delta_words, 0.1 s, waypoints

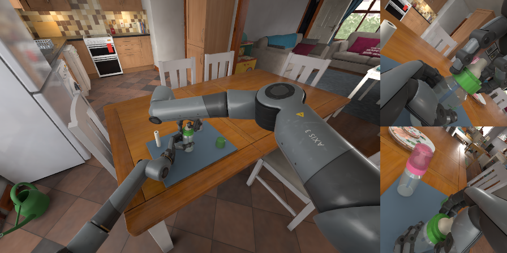R -8 433 497, -1 100 1, 94 1 34, 51, tips 8 10 123, 26 77 124, 6 79 124, -14 43 56. L -8 501 493, 87 14 47, 47 1 -88, 46, tips 18 -15 123, 26 -76 125, 6 -77 124, -15 -78 120. Base. Head -7 40. Camera 578, 0 64 77, 100 0 0

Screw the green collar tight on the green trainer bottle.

R up 2 tipnear 1 open 17t507492500i501513500m500513500r500499505 L left 2 tipaway 0 close 15t507445476i497534488m500518494r500509499 B500500500 E497500
